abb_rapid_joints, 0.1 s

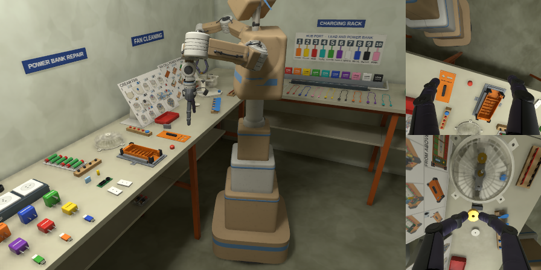R joints 117 57 -135 64 -75 22 -76, 389 -575 1048, 1 0 -100, -99 16 -1, 17, tips 0 -17 145, 0 16 145. L joints 114 43 -116 128 -72 8 82, 314 277 1049, 1 0 -100, 0 100 0, 126, tips 0 75 146, 0 -74 147. Torso joints 614. Base. Camera 58 1511 1587, 15 -88 -46, -99 -14 -4
T_ROB_R: MoveAbsJ [116.6,57.2,-135.1,64.1,-75.1,22.1,-76.3], vmax, fine, tool0;
T_ROB_R: g_MoveTo 17.2;
T_ROB_R: Set_thumb [0.0,-17.4,144.7];
T_ROB_R: Set_index [0.0,16.4,145.5];
T_ROB_L: MoveAbsJ [114.4,43.4,-115.9,128.0,-72.1,7.8,81.9], vmax, fine, tool0;
T_ROB_L: g_MoveTo 126.1;
T_ROB_L: Set_thumb [0.0,74.6,146.0];
T_ROB_L: Set_index [0.0,-74.0,146.6];
Set_torso [613.9];
Set_base [0.0,0.0,0.0];

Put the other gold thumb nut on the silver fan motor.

T_ROB_R: MoveAbsJ [116.6,57.1,-135.0,64.1,-75.2,22.1,-76.2], vmax, fine, tool0;
T_ROB_R: g_MoveTo 2.3;
T_ROB_R: Set_thumb [0.0,-6.6,140.8];
T_ROB_R: Set_index [0.0,0.3,139.3];
T_ROB_L: MoveAbsJ [114.4,43.6,-116.0,128.0,-72.1,7.8,81.7], vmax, fine, tool0;
Set_base [2.5,-25.1,-2.0];
